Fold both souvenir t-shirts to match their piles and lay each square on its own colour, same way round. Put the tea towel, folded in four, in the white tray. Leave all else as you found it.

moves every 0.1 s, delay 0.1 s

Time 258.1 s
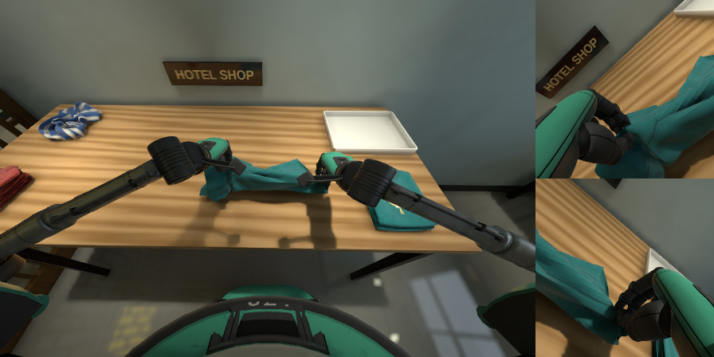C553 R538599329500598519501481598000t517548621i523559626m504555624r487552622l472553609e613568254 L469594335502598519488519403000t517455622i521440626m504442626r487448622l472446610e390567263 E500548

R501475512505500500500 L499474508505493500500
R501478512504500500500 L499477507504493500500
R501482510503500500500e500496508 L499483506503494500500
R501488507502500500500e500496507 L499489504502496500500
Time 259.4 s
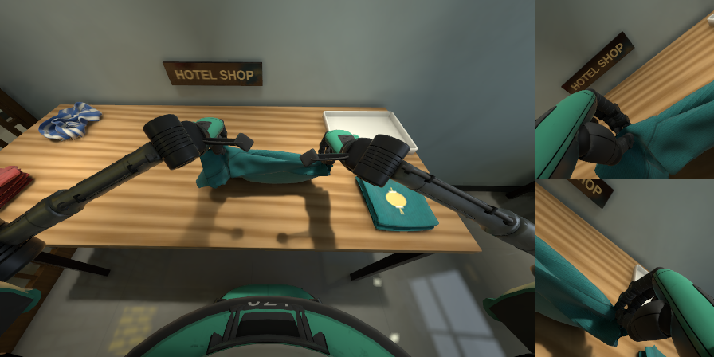C553 R539590336500596526501474596000t517548621i523559626m504555624r487552622l472553609e612566257 L468585339500596526499526404000t516455622i521440626m504442626r487448622l472446610e393568267 E500548

R501519501502501500500 L500523498
R500521501502500500500 L500525498502500500500
R500522501502500500500 L500525498
R500522501502500500500 L499525498502500500500
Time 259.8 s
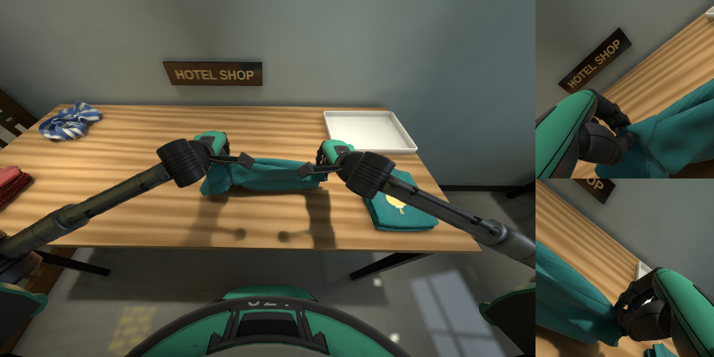C553 R539599336500596529502471596000t517548621i523559626m504555624r487552622l472553609e612568255 L469595338500596529498529404000t516455622i521440626m504442626r487448622l472446610e392571263 E500548

R500522500502500500500 L499524499
R500517501502500500500 L500520498501500500500
R500512500 L500514498501500499500e498500496
R500507500 L500507499
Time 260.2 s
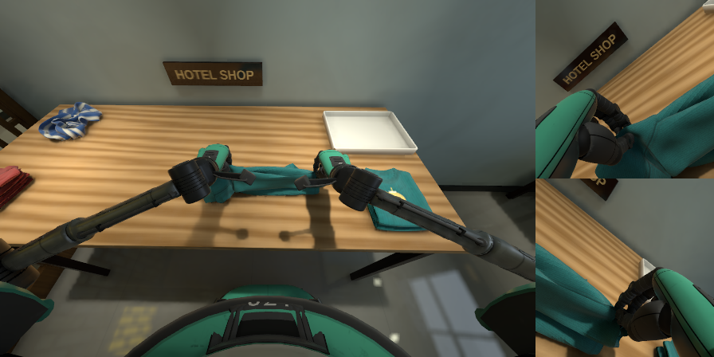C553 R539607337501595531502469595000t517548621i523559626m504555624r487552622l473553609e611571252 L468604337500595530499530405000t516455622i521440626m504442626r487448622l472446610e391572259 E500548

L500502500501500500500
hold
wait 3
R501499500
hold
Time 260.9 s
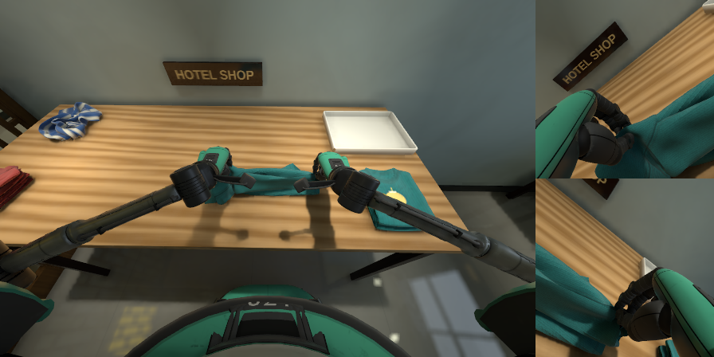C553 R539607337501595531502469595000t517548621i523559626m504555624r487552622l473553609e611571252 L468604337500595531498531405000t516455622i521440626m504442626r487448622l472446610e391572259 E500548

hold
R500499500
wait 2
B499500500
B490501499
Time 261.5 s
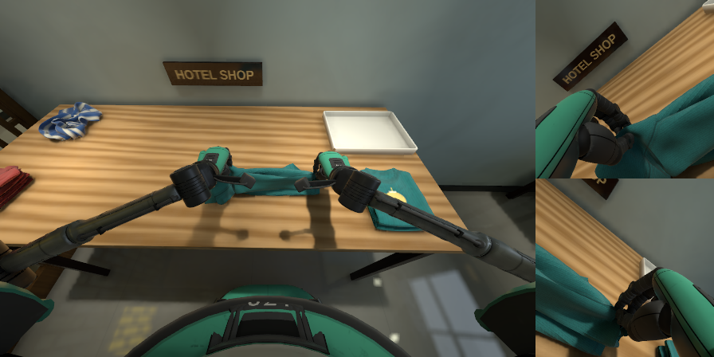C553 R539607337501595531502469595000t517548621i523559626m504555624r487552622l473553609e611571252 L468605337500595531498531405000t516455622i521440626m504442626r487448622l472446610e391572259 E500548

B475502498
B460503497
B450504496
B447505495
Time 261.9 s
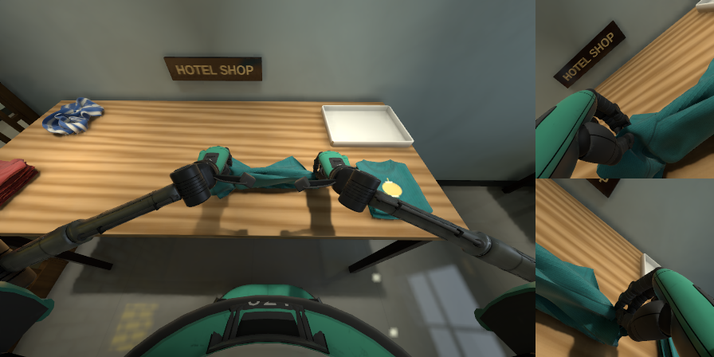C553 R539607337500595531502469595000t517548621i523559626m504555624r487552622l473553609e611571252 L468605337500595531498531405000t516455622i521440626m504442626r487448622l472446610e391572259 E500548

B451505496
B461504497
B475502498
hold
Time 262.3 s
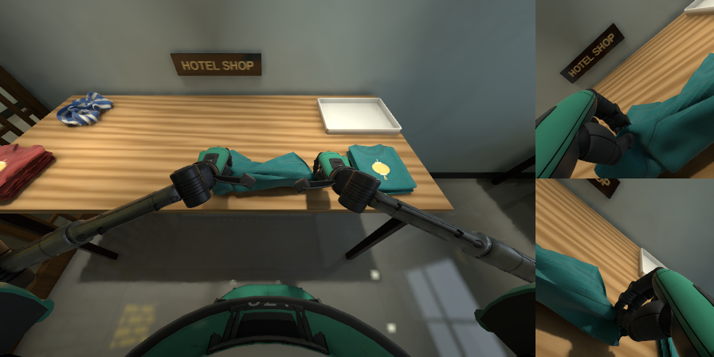C552 R539607337501595532502468595000t517548621i523559626m504555624r487552622l473553609e612571254 L469604338501595532499532405000t516455622i521440626m504442626r487448622l472446610e392572261 E500548

hold
hold
hold
hold
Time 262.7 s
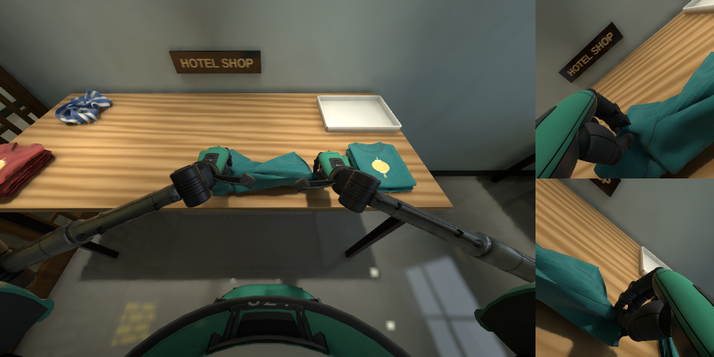C553 R539607336501595531502469595000t517548621i523559626m504555624r487552622l473553609e611571252 L468605337500595531499531405000t516455622i521440626m504442626r487448622l472446610e391572259 E500548

hold
hold
hold
hold
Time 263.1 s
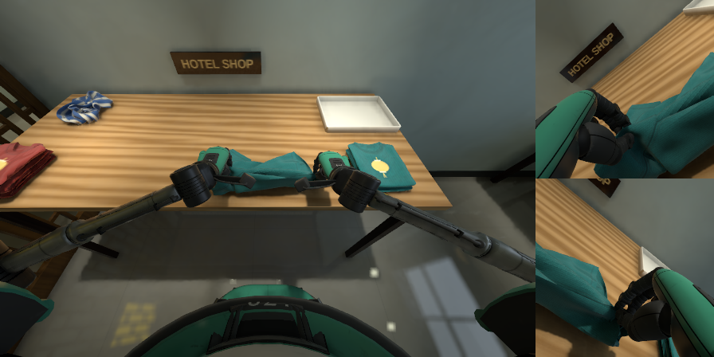C553 R539607337501595531502469595000t517548621i523559626m504555624r487552622l473553609e611571252 L468604337500595531498531405000t516455622i521440626m504442626r487448622l472446610e391572259 E500548

hold
hold
R500503499 L500503499
R500508499 L500508498
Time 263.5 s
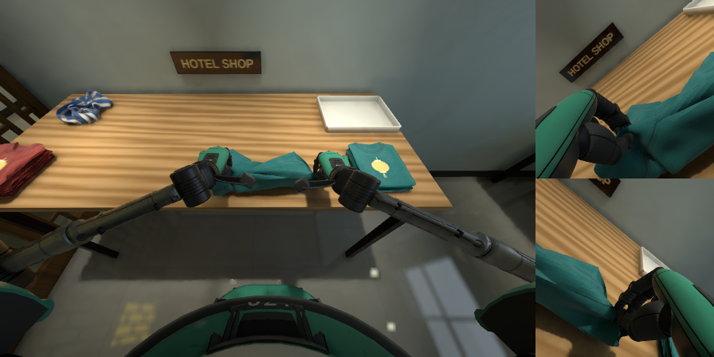C553 R539607337501595531502469595000t517548621i523559626m504555624r487552622l473553609e611571252 L468605337500595531499531405000t516455622i521440626m504442626r487448622l472446610e391572259 E500548

R500512498500499500500 L500514497500499500500
R500515498 L500517497
R501517497500499500500 L501519496500499500500
R500516497 L500518496
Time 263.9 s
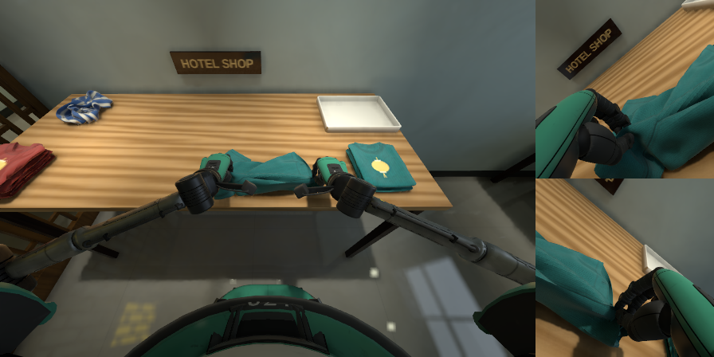C553 R539614336500595531500469595000t517548621i523559626m504555624r487552622l473553609e611572250 L469612336500595531500531405000t516455622i521440626m504442626r487448622l472446610e392574257 E500548

R500513497 L500515497500499500500
R500510498500499500500 L500511498
R501505499t500511494i498487495m500497498r500501500l500502500 L500505499t501486495i500514495m500507497r500499500l500498500
R501501500499500500500t498498500i498494498m500501500r500505500l500505500 L499501499499500500500t499500500i500507498m500502499r500495500l500495500
